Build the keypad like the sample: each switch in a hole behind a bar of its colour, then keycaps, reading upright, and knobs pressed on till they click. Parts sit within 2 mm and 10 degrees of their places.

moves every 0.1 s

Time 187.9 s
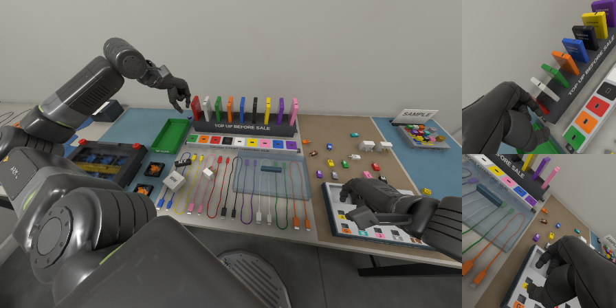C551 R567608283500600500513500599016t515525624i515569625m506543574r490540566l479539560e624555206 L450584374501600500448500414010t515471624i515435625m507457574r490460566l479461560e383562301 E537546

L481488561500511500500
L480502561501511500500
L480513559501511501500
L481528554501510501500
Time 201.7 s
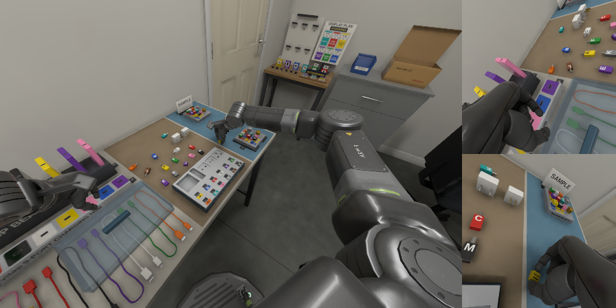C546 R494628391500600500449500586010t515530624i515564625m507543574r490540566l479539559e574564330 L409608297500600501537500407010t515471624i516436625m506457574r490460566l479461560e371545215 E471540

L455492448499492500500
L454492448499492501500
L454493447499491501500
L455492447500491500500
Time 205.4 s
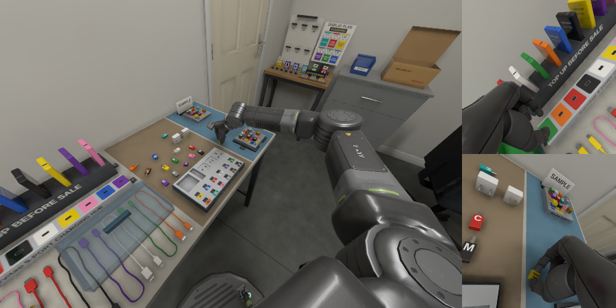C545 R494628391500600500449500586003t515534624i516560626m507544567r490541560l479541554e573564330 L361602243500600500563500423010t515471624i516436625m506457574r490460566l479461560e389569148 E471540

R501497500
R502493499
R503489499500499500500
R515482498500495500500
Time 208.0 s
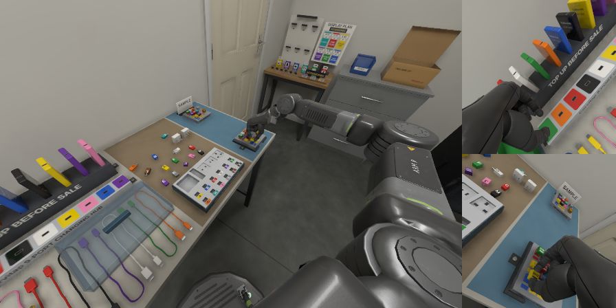C545 R532618387500600500417500556003t516534625i516560626m507544567r490541560l479541554e602562315 L360601243500600500563500423010t515471624i516436625m506457574r490460566l479461560e388569148 E471540

R500503500
R501504500
R501504500
R500504500
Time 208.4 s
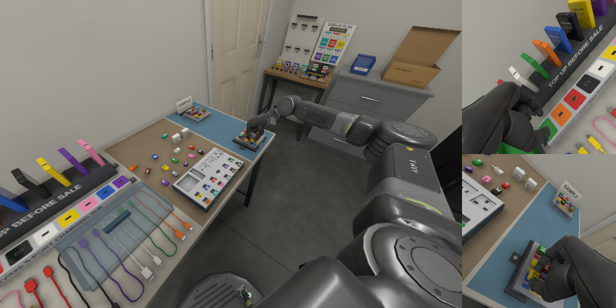C545 R533619387500600500417500556003t516534625i516560626m507544567r490541560l479541554e602562315 L360601243500600500563500423010t515471624i516436625m506457574r490460566l479461560e388569148 E471540

R500503500
R500503500
hold
hold
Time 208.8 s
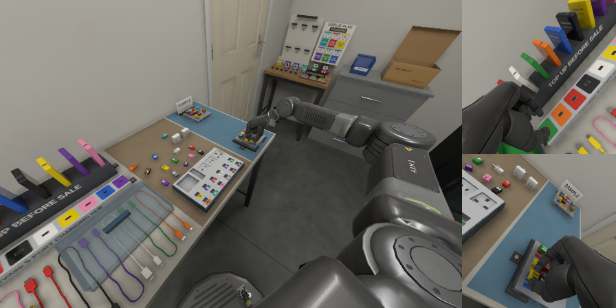C545 R532621387500600500417500556003t516534625i516560626m507544567r490541560l479541554e602563315 L360601243500600500563500423010t515471624i516436625m506457574r490460566l479461560e388569148 E471540

hold
R500500500t500506499i500494499
R500501500t500502500i500498500
Rt500499500i500501500
Rt500499500
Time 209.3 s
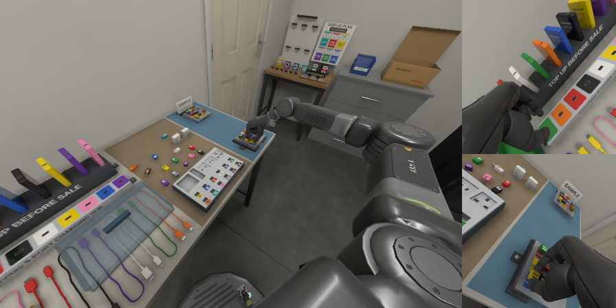C545 R532621387500600500417500556004t515533625i516561626m507544567r490541560l479541554e602563315 L360601243500600500564500423010t515471624i516436625m506457574r490460566l479461560e388569148 E471540

R500499500t500498499i500502499
R499497500t500498500i500502500
R499492500t501496500i500504500
R498487499500499500500t500497500m500500502r500500501l500500501
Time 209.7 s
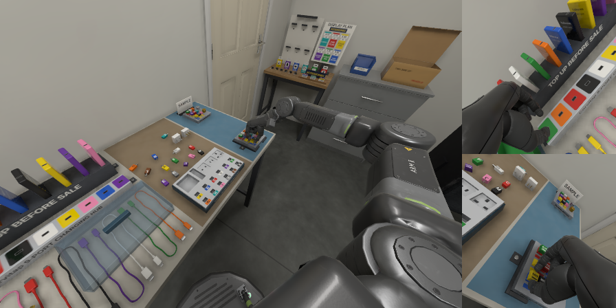C545 R532620387500600500417500556007t515531625i516563626m507544567r490541560l479541554e601563315 L360601243500600500563500423010t515471624i516436625m506457574r490460566l479461560e388569148 E471540

R491481496500497500500t500498500i499502500m500501503r500500502
R479476491500494500500i499500500m500501504l500500503e495491504
R462477482501490500500m499501504r500500502l500500503e488491510
R447481475500487500500m499500502r500500502l500500502e481494514
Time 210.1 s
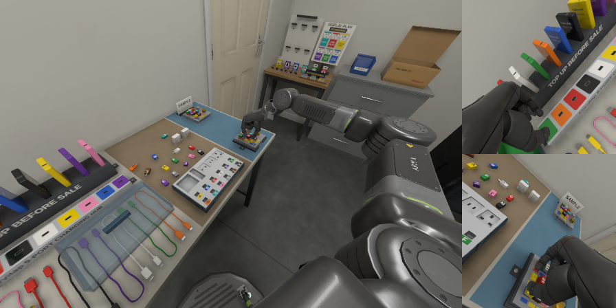C545 R527613385500600500414500552012t515528625i515565626m507544570r490541561l478540556e599560317 L360601243500600500564500423010t515471624i516436625m506457574r490460566l479461560e388569148 E471540

R439488471500485500500m500500502l500500502e476497517
R438491472500484500500m500500502r499500502e469498520
R438496471500484500500e466499520
R438498470500484500500r500500502l500499501e463500519
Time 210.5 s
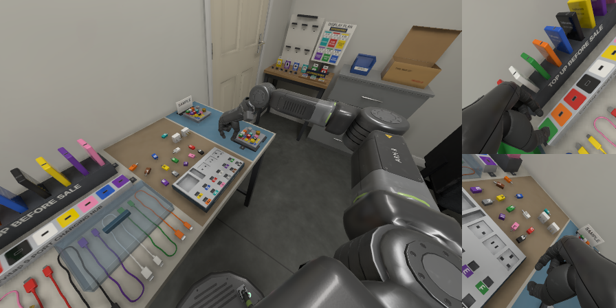C546 R500608372500600500405500530011t515528625i515565626m506544573r490541564l478540558e588559324 L361601243500600500563500423010t515471624i516436625m506457574r490460566l479461560e388569148 E471540

R439502471500484500500m500499501e459501518
R439503471500484500500e455503517
R441507472500485500500m500499501r500499501l501499501e455505514
R444512473500486501500e454507512
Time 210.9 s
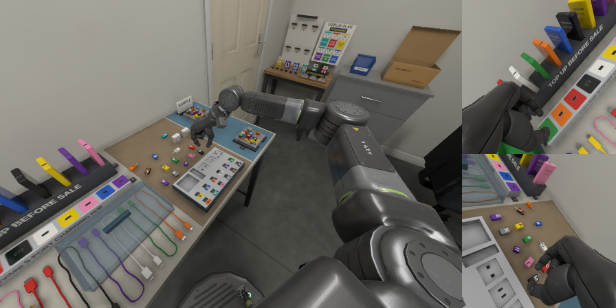C545 R478609362501600500401501511011t515528625i515565626m506544574r490541565l478539559e571560331 L361601243500600500564500423010t515471624i516436625m506457574r490460566l479461560e389569148 E471540

R454514478500488501500
R468516484500491501500
R484515491
R494514496
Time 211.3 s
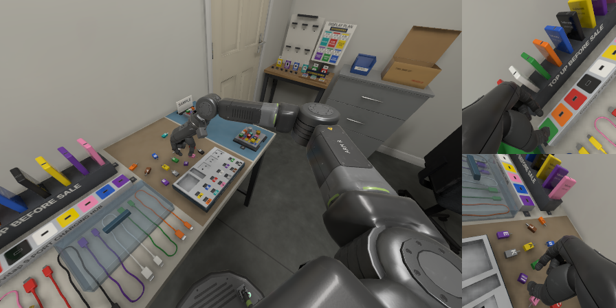C546 R461616354500600500400500496011t515528625i515565626m506543574r490540566l479539560e559563334 L361601242501600500564499423010t515471624i516436625m506457574r490460566l479461560e389569148 E471540

R499507499500500500500
hold
hold
hold
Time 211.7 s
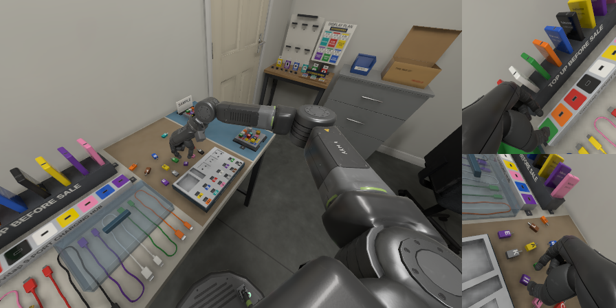C546 R460618353500600500400500496011t515528625i515565626m506543574r490540566l479539560e558564334 L361601243501600500563500423010t515471624i516436625m506457574r490460566l479461560e389569148 E471540

hold
hold
R503499500
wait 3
R501497500
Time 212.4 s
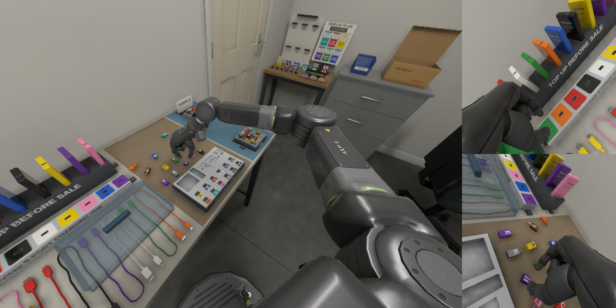C546 R461618353500600500400500496011t515528625i515565626m506543574r490540566l479539560e558564334 L361601243501600500563500423010t515471624i516436625m506457574r490460566l479461560e389569148 E471540

R500498501
R499508501
R498520501
R499524501500499500500
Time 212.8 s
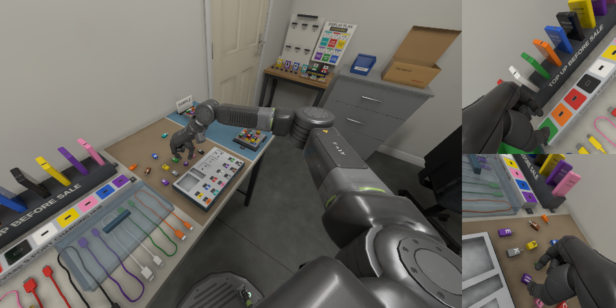C546 R460621354501600500400501496011t515528625i515565626m506543574r490540566l479539560e557566334 L361601243501600500563500423010t515471624i516436625m506457574r490460566l479461560e389569148 E471540

R500518501
R501512500
R501508499
R501504499
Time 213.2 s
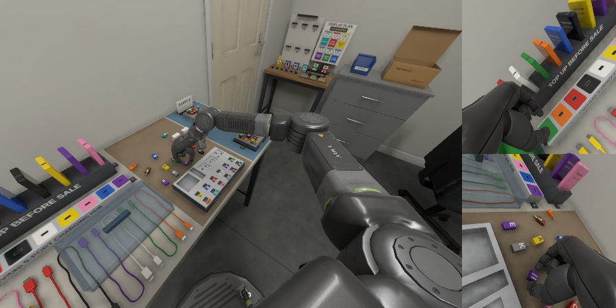C546 R460627354501600500400501495011t515528625i515565626m506543574r490540566l479539560e556569333 L361601243501600500563500423010t515471624i516436625m506457574r490460566l479461560e389569148 E471540

R501501500
hold
hold
Rt500506500i501494500
hold
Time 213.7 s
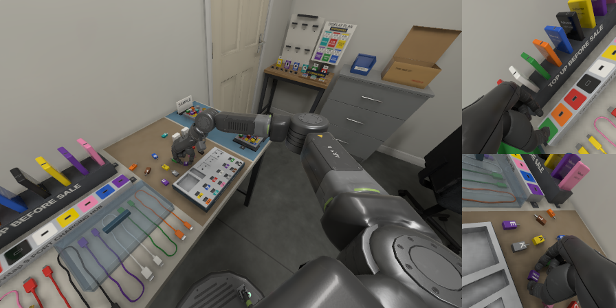C546 R460628354500600500400500495007t515531625i515563626m506543574r490540566l479539560e556569333 L361601243501600500564500423010t515471624i516436625m506457574r490460566l479461560e389569148 E471540

Rt500506500i501493500
Ri500494500
Rt500505498i501493498m500500499l500500499
Rt500506498i501492497m500500497r500500497l500500497
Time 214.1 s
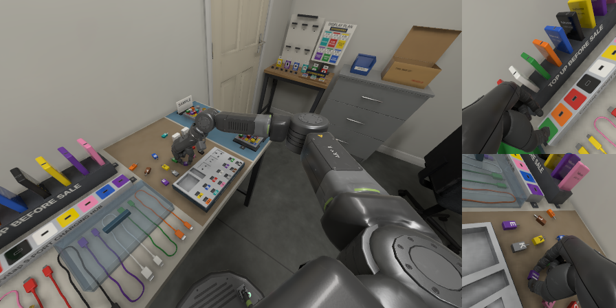C546 R460628354500600500400500495004t515532625i516559626m506543574r490540566l479539560e556569333 L361601243501600500563500423010t515471624i516436625m506457574r490460566l479461560e389569148 E471540

Rt500507498l501500497
Ri501494498m500500497r500500497
Rm500500497r500500497l501501497
Rm500500497
hold
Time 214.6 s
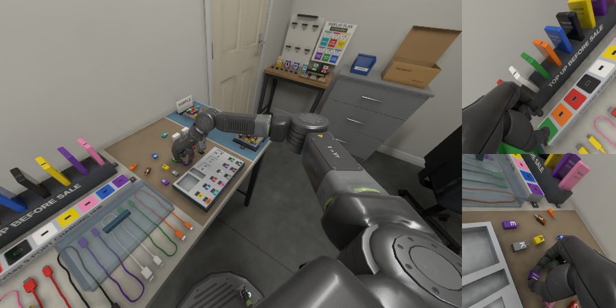C546 R460628354501600500400501495004t515533625i516559626m506544570r490540562l479539556e556569333 L361601243501600500563500423010t515471624i516436625m506457574r490460566l479461560e389569148 E471540

Rm500500497r500501498l500501499
hold
hold
hold
hold
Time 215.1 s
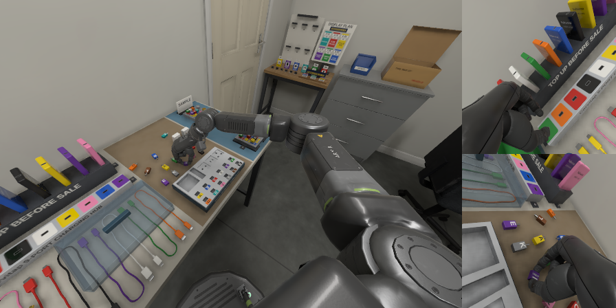C546 R460628354501600500400501495004t515533625i516559626m506544567r490541560l479540554e556569333 L361601243501600500563500423010t515471624i516436625m506457574r490460566l479461560e389569148 E471540

R500499499
hold
R501498500
R502496500e501495500
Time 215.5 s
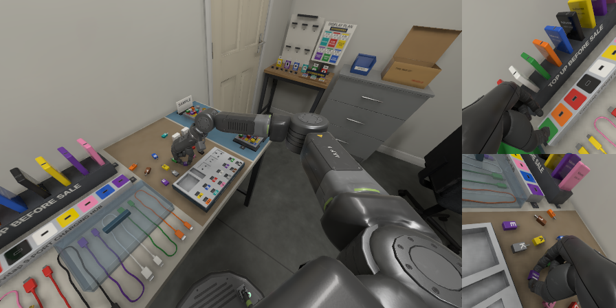C546 R460628354501600500400501495004t515533625i516559626m506544567r490541560l479540554e556569333 L361601243501600500563500423010t515471624i516436625m506457574r490460566l479461560e389569148 E471540

R502492501
R503486501500501501500
R512477506500504501500
R524468513500507500500
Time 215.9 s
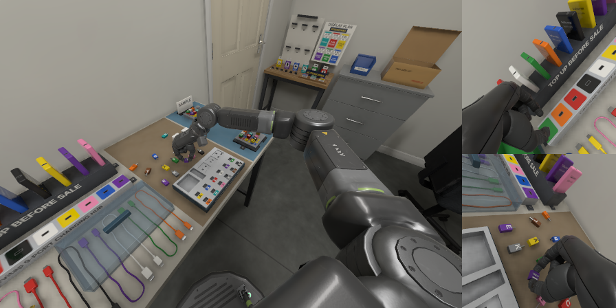C546 R462621356500600500400500498004t515533625i516559626m506544567r490541560l479540554e559567333 L361601243501600500563499423010t515471624i516436625m506457574r490460566l479461560e389569148 E471540

R541467523500511500500
R553471529500515500500t502507498i501495498r499501499l500500499e542483493
R561478534500517500500e546486489
R563484535500518500500e543490487
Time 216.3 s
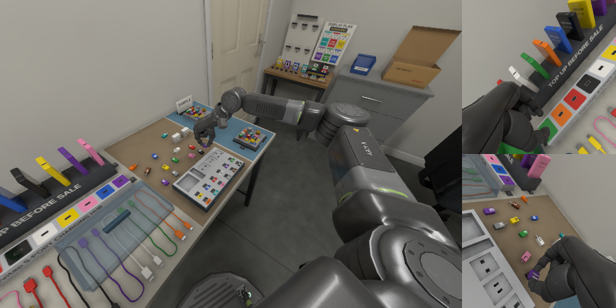C546 R483611367500600500402500519004t516533625i516560626m506544567r490541559l479541553e574560330 L361601243500600500563500423010t515471624i516436625m506457574r490460566l479461560e389569148 E471540

R563490535499518500500e541495484
R564494536500519500500e537497484
R564499537500519500500e531499485
R563504536500518499500e527501485
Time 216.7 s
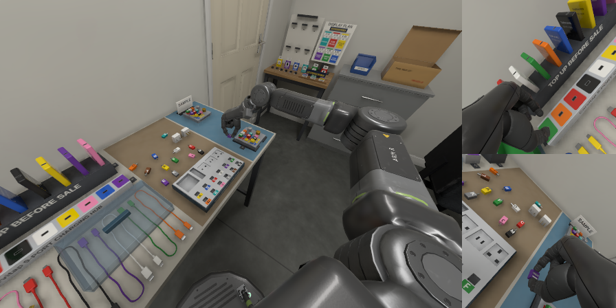C546 R508609382500600500410500543003t516534624i516560626m506544567r490542559l478541553e589559324 L361601243500600500563500423010t515471624i516436625m506457574r490460566l479461560e388569148 E471540

R555508531500516500500e520502488
R544511525500513500500
R530513517500509500500
R519515510500505499500
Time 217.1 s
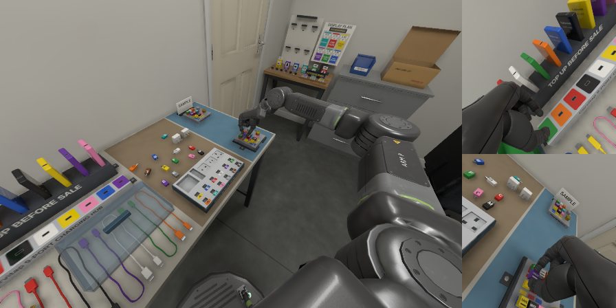C545 R524615391499600499418500557003t516534624i516560626m506544567r490542559l478541553e595561320 L360602243500600500564500423010t515471624i516436625m506457574r490460566l479461560e388569148 E471540

R508513505
R503510502
R500505500
hold
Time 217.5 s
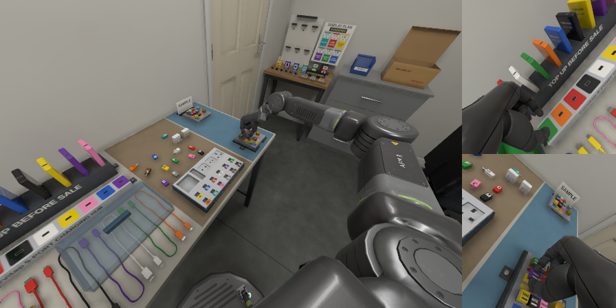C545 R526618391500600500419500558003t516534624i516560626m506544567r490542559l478541553e595562320 L360602243500600500564500423010t515471624i516436625m506457574r490460566l479461560e388569148 E471540

hold
R500500500500499500500
R501501500500497500500
R501502500
R501503500
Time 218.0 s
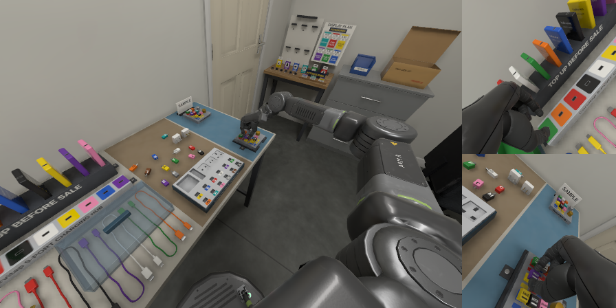C545 R526619391500600500417500556003t516534624i516560626m506544567r490542559l478541553e595563320 L360602243500600500563500423010t515471624i516436625m506457574r490460566l479461560e388569148 E471540

R500504500
R500504500
R500503500
R500502500
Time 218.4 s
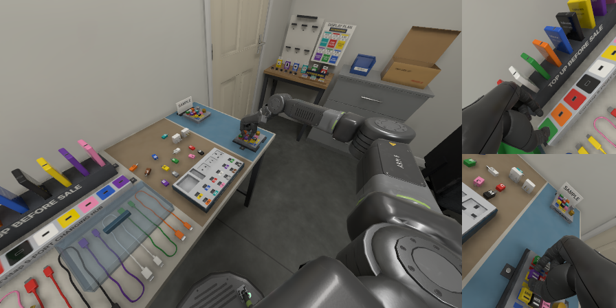C545 R526621392500600500417500556003t516534624i516560626m506544567r490542559l478541553e595563320 L360602243500600500563500423010t515471624i516436625m506457574r490460566l479461560e388569148 E471540

R500501500
hold
hold
R500501500t500504499i500495499
Rt500501500i500498500
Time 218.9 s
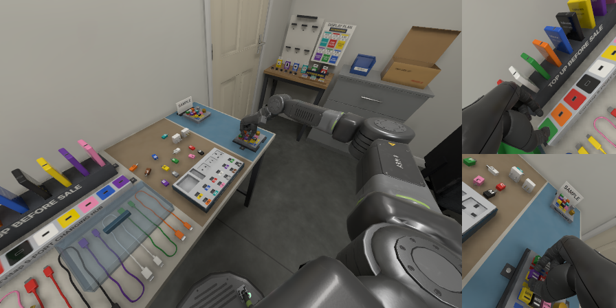C545 R526621392500600500417500556004t516534624i516560626m506544567r490542559l478541553e595563320 L360602243500600500563500423010t515471624i516436625m506457574r490460566l479461560e388569148 E471540

Rt500499500i500501500
Rt500499500i500501500
R500499500t500498500i500502500
R500497500t500498500i500503500
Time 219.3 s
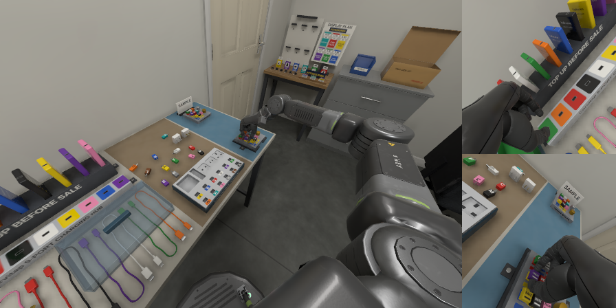C545 R526621392500600500417500556006t516532625i516562626m506544566r490542559l478541553e595563320 L360602243500600500564500423010t515471624i516436625m506457574r490460566l479461560e388569148 E471540

R500494500t500497500
R499490500500500501500m500500502r500500502l500500502
R498486502501502504500m500501504
R496483504503504508500t499500500i499500500
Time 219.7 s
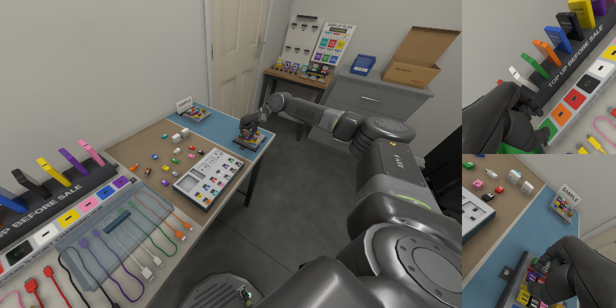C545 R525618392498600500418499557010t516529625i516565626m507544568r490541560l478541555e595563320 L360602243500600500564500423010t515471624i516436625m506457574r490460566l479461560e388569148 E471540

R494483506505507513500t499500500m500501504r500500502l500500502
R492484506505509516500r500500502
R492488506505508515500m500500502
R494491505504506511500m500500502r500500502l500500502
